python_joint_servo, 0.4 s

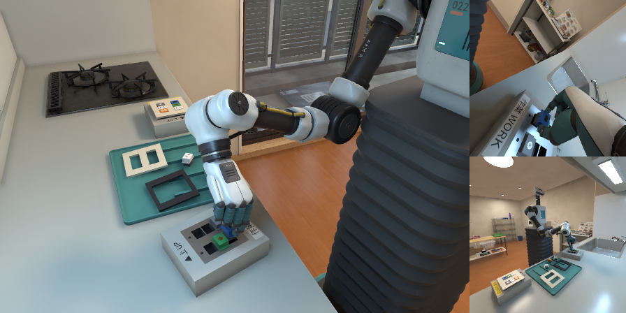R joints 30 -5 86 35 -104 -84, 516 -89 89, 19 3 -98, -8 100 2, 14, tips 15 26 124, 15 66 126, 7 44 69, -10 41 62, -22 39 56. Torso joints 439. Base. Camera 768 357 616, -42 -71 -57, -86 51 0
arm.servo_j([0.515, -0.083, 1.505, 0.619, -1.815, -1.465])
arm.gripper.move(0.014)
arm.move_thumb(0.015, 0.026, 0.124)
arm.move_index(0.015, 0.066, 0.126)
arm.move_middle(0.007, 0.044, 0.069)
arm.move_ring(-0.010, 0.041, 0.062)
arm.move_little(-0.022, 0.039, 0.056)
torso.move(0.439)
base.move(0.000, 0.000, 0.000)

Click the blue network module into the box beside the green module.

arm.servo_j([0.504, -0.078, 1.478, 0.623, -1.781, -1.483])
arm.gripper.move(0.000)
arm.move_thumb(0.016, 0.045, 0.119)
arm.move_index(0.018, 0.048, 0.120)
arm.move_middle(0.007, 0.044, 0.066)
arm.move_ring(-0.010, 0.042, 0.058)
arm.move_little(-0.021, 0.040, 0.054)
